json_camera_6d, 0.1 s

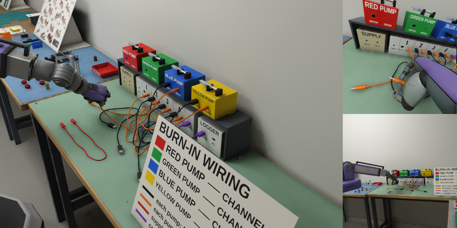R -296 -47 1395, -10 58 81, 97 -14 22, 0, tips 18 37 104, 19 58 104, 7 33 70, -8 28 65, -17 31 57. Base. Camera 1530, -1 -86 -51
{"arm": {"position": [-0.296, -0.047, 1.395], "rotation": [-0.238, -0.802, 0.548, 0.966, -0.138, 0.218], "gripper": 0.000, "thumb": [0.018, 0.037, 0.104], "index": [0.019, 0.058, 0.104], "middle": [0.007, 0.033, 0.070], "ring": [-0.008, 0.028, 0.065], "little": [-0.017, 0.031, 0.057]}, "base": [0.000, 0.000, 0.000]}

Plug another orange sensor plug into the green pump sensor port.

{"arm": {"position": [-0.275, -0.063, 1.385], "rotation": [-0.088, -0.821, 0.564, 0.996, -0.052, 0.079], "gripper": 0.000, "thumb": [0.018, 0.043, 0.100], "index": [0.020, 0.051, 0.100], "middle": [0.007, 0.033, 0.070], "ring": [-0.008, 0.029, 0.063], "little": [-0.016, 0.031, 0.058]}, "base": [0.000, 0.000, 0.000]}
